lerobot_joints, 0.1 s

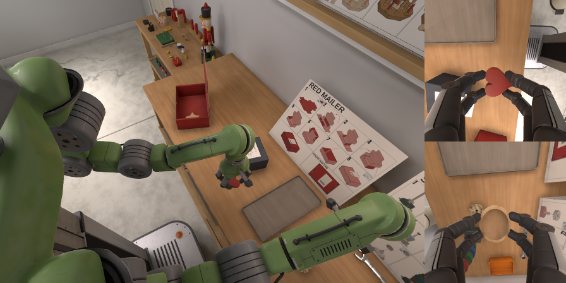R joints 10 15 69 25 55 -141 45, 590 -285 151, 0 0 -100, 100 0 0, 46, tips 18 -31 146, 18 31 146, -18 29 146, -18 -30 146. L joints -26 -27 94 46 61 -150 88, 431 29 132, 0 0 -100, -100 0 0, 31, tips 19 24 146, 18 -23 146, -18 -24 146, -18 21 146. Torso joints 711. Base. Camera 236 -253 870, 23 52 -82, 89 -45 -4
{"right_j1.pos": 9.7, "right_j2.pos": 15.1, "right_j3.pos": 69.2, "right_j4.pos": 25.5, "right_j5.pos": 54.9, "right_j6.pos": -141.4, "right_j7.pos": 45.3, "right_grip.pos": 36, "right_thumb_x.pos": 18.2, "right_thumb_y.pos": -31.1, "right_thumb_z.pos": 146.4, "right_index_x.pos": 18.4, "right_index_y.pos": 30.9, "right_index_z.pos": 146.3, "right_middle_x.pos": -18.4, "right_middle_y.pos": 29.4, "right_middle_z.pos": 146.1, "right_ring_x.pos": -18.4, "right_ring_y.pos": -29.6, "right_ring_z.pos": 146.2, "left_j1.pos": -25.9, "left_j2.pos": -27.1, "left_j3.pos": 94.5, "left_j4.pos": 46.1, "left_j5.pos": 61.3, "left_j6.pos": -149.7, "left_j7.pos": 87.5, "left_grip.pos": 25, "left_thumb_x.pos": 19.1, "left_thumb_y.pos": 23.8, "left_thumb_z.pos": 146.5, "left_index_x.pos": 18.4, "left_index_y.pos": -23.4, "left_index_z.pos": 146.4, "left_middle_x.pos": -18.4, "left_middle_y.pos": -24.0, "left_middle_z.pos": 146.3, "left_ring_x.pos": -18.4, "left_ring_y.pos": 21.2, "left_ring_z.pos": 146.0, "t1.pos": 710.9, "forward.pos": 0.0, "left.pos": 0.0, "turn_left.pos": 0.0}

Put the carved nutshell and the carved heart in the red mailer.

{"right_j1.pos": 9.6, "right_j2.pos": 15.1, "right_j3.pos": 69.3, "right_j4.pos": 25.5, "right_j5.pos": 54.9, "right_j6.pos": -141.5, "right_j7.pos": 45.4, "right_grip.pos": 25, "right_thumb_x.pos": 18.5, "right_thumb_y.pos": -21.4, "right_thumb_z.pos": 144.3, "right_index_x.pos": 19.4, "right_index_y.pos": 15.2, "right_index_z.pos": 142.7, "right_middle_x.pos": -17.4, "right_middle_y.pos": 15.5, "right_middle_z.pos": 142.2, "right_ring_x.pos": -17.4, "right_ring_y.pos": -15.6, "right_ring_z.pos": 142.4, "left_j1.pos": -25.8, "left_j2.pos": -27.2, "left_j3.pos": 94.5, "left_j4.pos": 46.3, "left_j5.pos": 61.4, "left_j6.pos": -149.7, "left_j7.pos": 87.4, "left_grip.pos": 13, "left_thumb_x.pos": 18.3, "left_thumb_y.pos": 13.5, "left_thumb_z.pos": 143.1, "left_index_x.pos": 19.4, "left_index_y.pos": -9.2, "left_index_z.pos": 142.3, "left_middle_x.pos": -17.4, "left_middle_y.pos": -10.8, "left_middle_z.pos": 143.0, "left_ring_x.pos": -17.4, "left_ring_y.pos": 9.6, "left_ring_z.pos": 142.6, "t1.pos": 710.9, "forward.pos": -0.1, "left.pos": 2.4, "turn_left.pos": 0.0}
